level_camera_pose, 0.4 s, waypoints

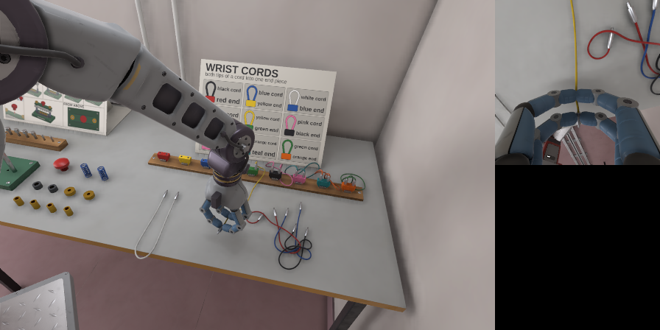R -34 574 417, -3 100 -5, 88 0 -47, 0, tips 18 -7 131, 18 5 130, -18 10 131, -18 -8 130. Camera 622, 2 67 74, 100 -3 0
R492644354497600495588500453000t500500500i500500500m500500500r500500500

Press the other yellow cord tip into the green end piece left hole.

R492636354497600495588500453000t500514491i500479485m500478485r500520485
